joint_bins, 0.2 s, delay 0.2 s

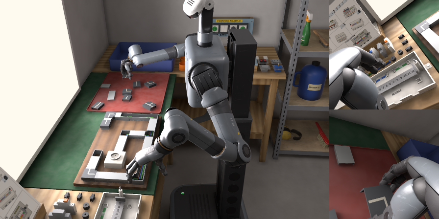R joints -13 65 -3 110 25 -74 77, 475 -546 887, 0 -1 -100, 57 -82 1, 54, tips 17 11 124, 27 81 125, 6 82 124, -13 42 56. L joints -25 29 55 140 65 -99 -9, 298 504 1025, 0 0 -100, -100 0 0, 96, tips 17 13 122, 29 -106 123, 6 -107 125, -18 -107 121. Torso joints 674. Base. Camera 216 1361 1839, 1 -84 -54, -100 1 -4

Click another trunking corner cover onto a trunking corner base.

145 117 105 142 114 106 144 104 128 128 128 128 128 128 128 128 128 128 128 128 128 128 128 128 128 128 128 255 128 128 128 128 128 128 128 128 128 128 128 128 128 128 128 128
